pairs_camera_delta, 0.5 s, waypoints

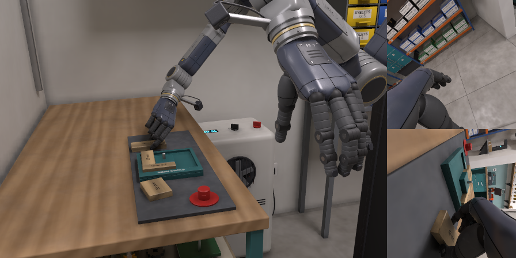R -127 43 1104, -57 82 11, 23 29 -93, 24, tips 15 18 124, 15 72 125, 7 43 72, -10 40 65, -21 39 58. L 146 26 472, 4 94 33, -33 -30 90, 96, tips 15 12 123, 21 -106 124, 4 -106 125, -13 -107 122, -28 -104 102. Base. Camera 421, -4 -94 -33

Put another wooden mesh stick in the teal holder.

R: position x=+10 y=-38 z=-29 rotation rx=+0.0 ry=+0.3 rz=+0.1 grip=-16 thumb thumb_x=+4 thumb_y=+43 thumb_z=-16 index index_x=+7 index_y=-41 index_z=-18 middle middle_x=+0 middle_y=+0 middle_z=-6 ring ring_x=+0 ring_y=+0 ring_z=-5 little little_x=+1 little_y=+0 little_z=-4 | L: position x=+0 y=+0 z=+0 | base forward=+0 left=+0 turn_left=+0.0
